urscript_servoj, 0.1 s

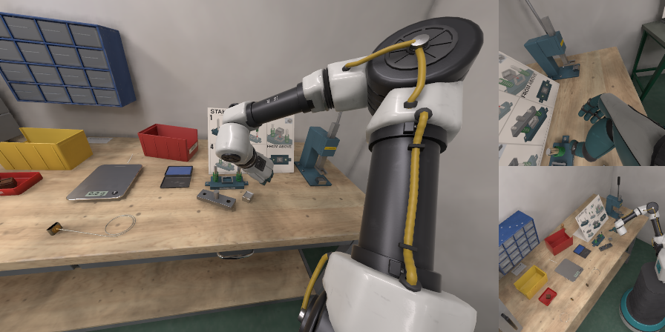R joints -5 139 112 -92 78 14, 415 -468 144, 61 -42 -67, -74 -61 -29, 47, tips 14 16 124, 21 78 126, 4 77 125, -13 78 121, -28 81 109. Torso joints 239. Base. Head -48 27. Camera 119 -72 456, 54 -66 -53, -73 -67 10
servoj([-0.0893, 2.4232, 1.9475, -1.5995, 1.3700, 0.2530])
rq_move(131)
set_thumb([0.014, 0.016, 0.124])
set_index([0.021, 0.078, 0.126])
set_middle([0.004, 0.077, 0.125])
set_ring([-0.013, 0.078, 0.121])
set_little([-0.028, 0.081, 0.109])
set_torso([0.239])
set_base([0.000, 0.000, 0.0000])
set_head([-0.8312, 0.4682])

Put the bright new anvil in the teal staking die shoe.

servoj([-0.1440, 2.4413, 1.8663, -1.4805, 1.3816, 0.1859])
rq_move(113)
set_thumb([0.015, 0.012, 0.124])
set_index([0.021, 0.081, 0.126])
set_middle([0.004, 0.081, 0.125])
set_ring([-0.013, 0.082, 0.121])
set_little([-0.028, 0.084, 0.109])
set_head([-0.8286, 0.4698])
